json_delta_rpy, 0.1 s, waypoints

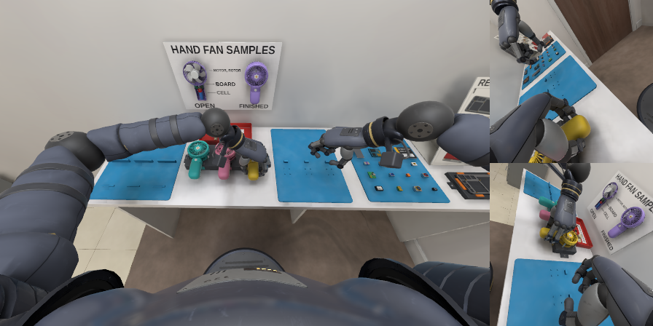R 399 -249 125, 0 0 -100, 62 78 1, 15, tips 17 25 106, 17 68 108, 7 43 74, -10 40 66, -21 39 59. L 417 -43 50, -1 0 -100, 7 100 0, 31, tips 19 -23 124, 25 -69 125, 6 -68 125, -10 -42 56, -22 -42 51. Base. Head -2 55. Camera 119 -2 523, 58 -2 -82, -4 -100 0

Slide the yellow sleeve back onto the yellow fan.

{"right": {"position": {"x": -2.4, "y": 0.6, "z": 1.1}, "rotation": {"roll": 0.1, "pitch": 0.3, "yaw": 0.2}, "thumb": {"thumb_x": -0.1, "thumb_y": -0.2, "thumb_z": 0.5}, "index": {"index_x": -0.1, "index_y": 0.7, "index_z": -0.3}, "middle": {"middle_x": 0.0, "middle_y": 0.0, "middle_z": 0.1}, "ring": {"ring_x": 0.0, "ring_y": 0.0, "ring_z": -0.7}, "little": {"little_x": 0.3, "little_y": 0.0, "little_z": -0.8}}, "left": {"position": {"x": 18.6, "y": -0.7, "z": -5.1}, "rotation": {"roll": 0.0, "pitch": -0.5, "yaw": 0.3}, "grip": 0.17, "thumb": {"thumb_x": 1.7, "thumb_y": -46.5, "thumb_z": -22.9}, "index": {"index_x": -4.7, "index_y": 25.9, "index_z": -10.0}, "middle": {"middle_x": -1.1, "middle_y": 22.4, "middle_z": -9.5}, "ring": {"ring_x": -0.1, "ring_y": -0.6, "ring_z": 0.0}, "little": {"little_x": 0.8, "little_y": 0.9, "little_z": 0.6}}, "base": {"forward": 0.7, "left": 0.0, "turn_left": -0.1}, "head": {"pan": 0.1, "tilt": -0.1}}
